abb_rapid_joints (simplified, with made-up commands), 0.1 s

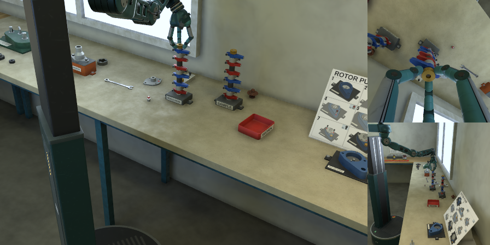R joints -49 59 42 -41 -104 -89, 504 376 281, 0 0 -100, -62 78 0, 28, tips 0 -23 152, 19 11 152, -19 11 152. Torso joints 813. Base. Camera -299 -1302 1037, 38 76 -53, 90 -43 2
MoveAbsJ [-48.6,58.5,42.0,-40.8,-104.3,-88.9], v10, fine, tool0;
g_MoveTo 27.8;
Set_thumb [0.0,-22.8,152.4];
Set_index [19.0,10.9,152.2];
Set_middle [-19.0,11.0,152.2];
Set_torso [812.8];
Set_base [0.0,0.0,0.0];

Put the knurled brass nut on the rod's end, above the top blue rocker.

MoveAbsJ [-48.5,51.1,57.9,-39.4,-97.2,-110.7], v800, fine, tool0;
g_MoveTo 33.0;
Set_thumb [0.0,-26.4,152.4];
Set_index [22.0,13.0,152.2];
Set_middle [-22.1,13.0,152.2];
